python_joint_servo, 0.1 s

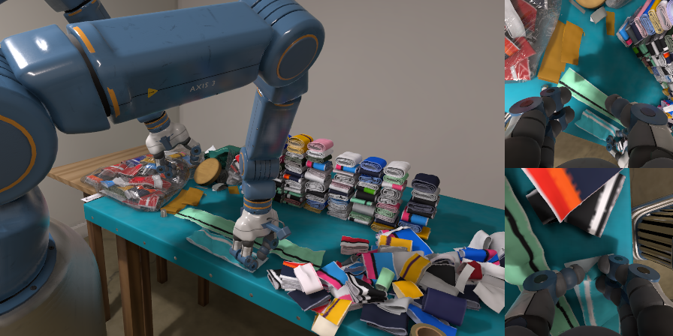R joints 19 63 13 92 -63 36 -117, 506 -212 781, 3 -2 -100, -93 36 -3, 14, tips 0 -17 112, 15 20 115, -15 20 115. L joints -17 53 -17 97 30 9 106, 593 66 916, 41 -22 -88, 53 -73 43, 40, tips 0 32 116, 15 -31 117, -15 -30 118. Torso joints 225. Camera -112 -516 1231, 83 44 -33, 48 -88 5
right.servo_j([0.340, 1.103, 0.222, 1.604, -1.102, 0.623, -2.050])
right.gripper.move(0.014)
right.move_thumb(0.000, -0.017, 0.112)
right.move_index(0.015, 0.020, 0.115)
right.move_middle(-0.015, 0.020, 0.115)
left.servo_j([-0.298, 0.932, -0.297, 1.688, 0.521, 0.155, 1.843])
left.gripper.move(0.040)
left.move_thumb(0.000, 0.032, 0.116)
left.move_index(0.015, -0.031, 0.117)
left.move_middle(-0.015, -0.030, 0.118)
torso.move(0.225)

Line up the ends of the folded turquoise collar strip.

right.gripper.move(0.020)
right.move_thumb(0.000, -0.020, 0.115)
right.move_index(0.015, 0.023, 0.117)
right.move_middle(-0.015, 0.022, 0.116)
